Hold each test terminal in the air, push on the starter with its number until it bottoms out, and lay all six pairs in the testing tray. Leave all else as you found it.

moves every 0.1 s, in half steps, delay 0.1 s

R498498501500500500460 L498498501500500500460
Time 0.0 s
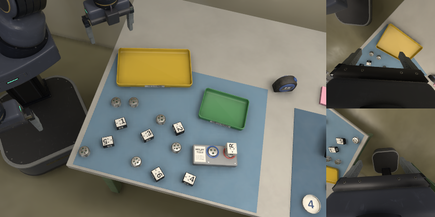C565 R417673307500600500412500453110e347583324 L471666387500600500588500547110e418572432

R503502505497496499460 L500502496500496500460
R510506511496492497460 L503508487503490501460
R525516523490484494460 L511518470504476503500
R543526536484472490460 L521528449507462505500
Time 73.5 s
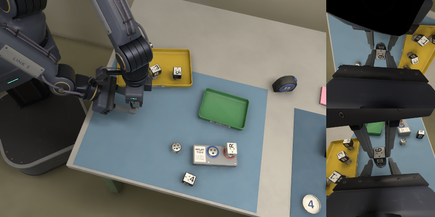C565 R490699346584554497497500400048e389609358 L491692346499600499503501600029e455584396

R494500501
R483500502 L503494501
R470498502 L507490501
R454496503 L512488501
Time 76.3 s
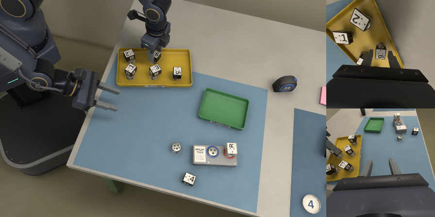C565 R477695346584554498497500400048e383600361 L505707400500600500553500585043e458587416

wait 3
R488494495 L498484501500500500508
R477490485 L499470494
R458482465e479476481 L506462463498500496500
R439478450e470466468 L514464430496498493500
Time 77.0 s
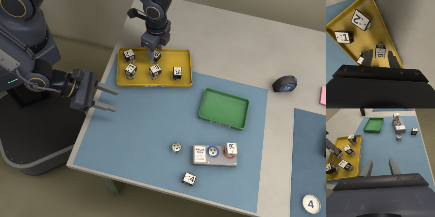C565 R474693344584554498497500400048e380597358 L505703399500600500553500585047e456585416

R429472440e458460452 L521478404495496491500
R422468434e448458441 L523492392495496491500
R418468432e441460438 L524500384494496492500
R419466433e437462438 L523500383494494492500
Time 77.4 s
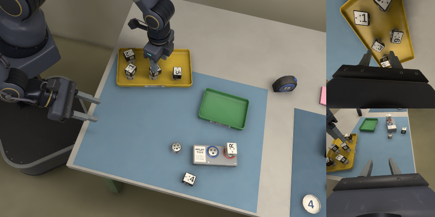C565 R459687331584554497497500400048e370588347 L510700379506600497551499586051e459587409

R425470441e438468444 L522500385493494490500
R433472447 L523500387495496489500
R443478455 L525500386495496489500
R454482463 L526500384495496489500
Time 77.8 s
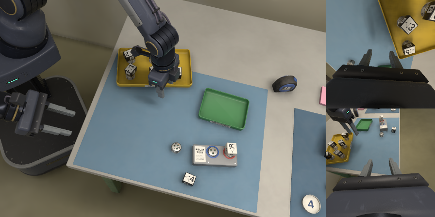C565 R445682318584554497497500400048e358582336 L516700355513599494547499588051e464592397

R469488475 L526498384493496490500
R479490486 L524498384495496489500
R490496494 L525500386495496489500
R495498498 L525500386495496489500
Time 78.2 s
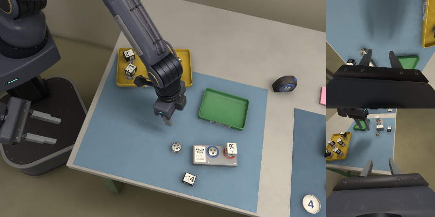C565 R439679313584554498497500400048e353581333 L522701331520598491544499590051e466600381

L524498389495496489500
L523498387495496489500
L520498398495496489500
L517500410495496491500
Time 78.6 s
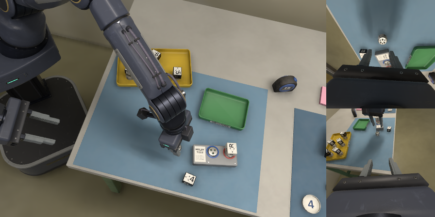C565 R439680313584554498497500400048e353581333 L527701307526596488542500591051e466611367

L515498427496498493500
L511498447497498495500
L507496465
L504498478498498496500
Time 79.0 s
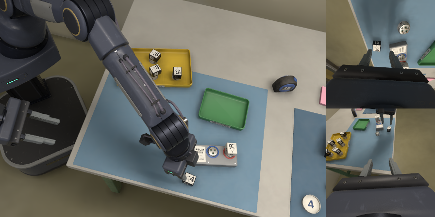C565 R439680313584554497497500400048e353581333 L531701293531594487540499592051e466621358

L501498488
hold
hold
hold
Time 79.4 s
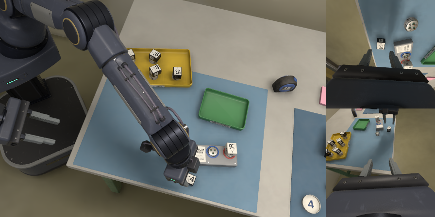C565 R439679313584554498497500400048e353581333 L531701291532594487539499592051e465622357

L500508500
L499520498
L498534496
L497538499
L498534501500498500500
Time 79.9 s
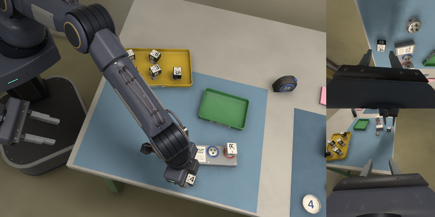C565 R439680313584554498497500400048e353581333 L532706290532594487539500592051e466626355

L498528501
L498518501
L496510502
L496502502
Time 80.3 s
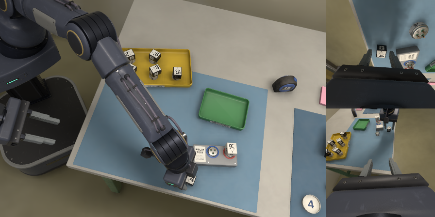C565 R439680313584554498497500400048e353581333 L532712290532594487538500592051e466629355

hold
L498498501500500500460
L498498501500500500460
L498498501500500500460
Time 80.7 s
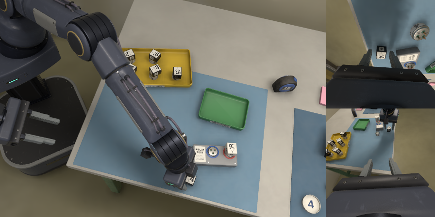C565 R439680313584554498497500400048e353581333 L532713290532594487538500592051e466629355

hold
hold
L496496502
hold
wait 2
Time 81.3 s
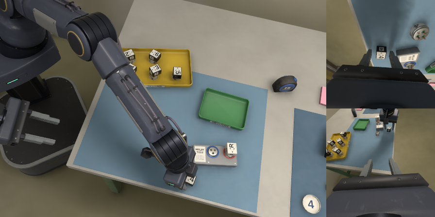C565 R439679313584554498497500400048e353581333 L532712290532594487538500592037e466629355

L498498501499500498463
hold
hold
hold
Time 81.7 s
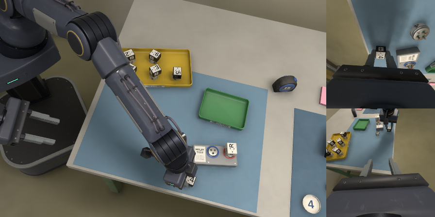C565 R439680313584554498497500400048e353581333 L532712290532594487538500592029e466629355

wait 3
L496486502
L496470502
L490442507500498500500e498466514
L480428517500494500500
L457436540500486500500
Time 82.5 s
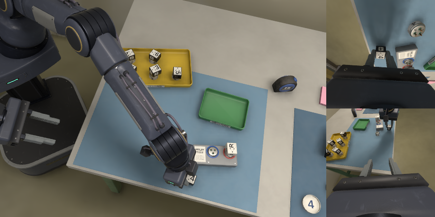C565 R439680313584554498497500400048e353581333 L531705291532594487538500593029e465621358

L433460563500478500500
L420482577500474500500
L417496580501472502500
L419502579503472501500
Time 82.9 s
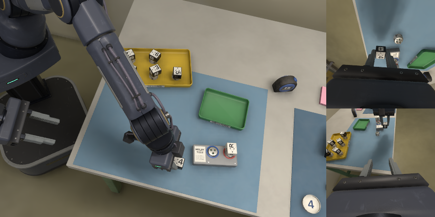C565 R439679313584554498497500400048e353581333 L518698304534594492523500597029e457601364

L417502580503472501500
L416500578500472500500
L416502578500472500500
L418502577503474501500
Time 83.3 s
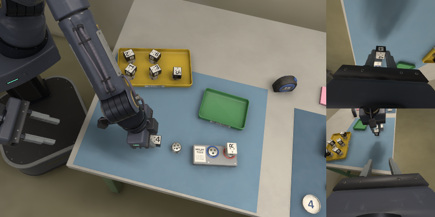C565 R439680313584554498497500400048e353581333 L500699320535594499503500600029e446589369

L420502577503474501500
L421502574500474500500e459468521
L422504571500474500500
L431510567503476501500
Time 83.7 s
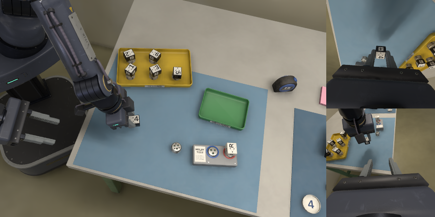C565 R439680313584554498497500400048e353581333 L484699335534594505484500599029e436581373

L442520554503480501500
L461534538500486500500
L476542523500492500500
L488542511
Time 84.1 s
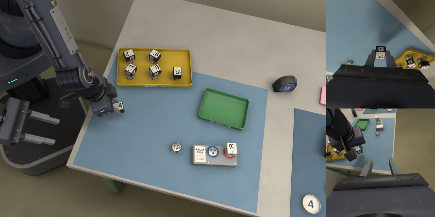C565 R439679313584554498497500400048e353581333 L474705345533594510472500596029e432582369

L496534505
L498524501
L498514501500500500522
hold
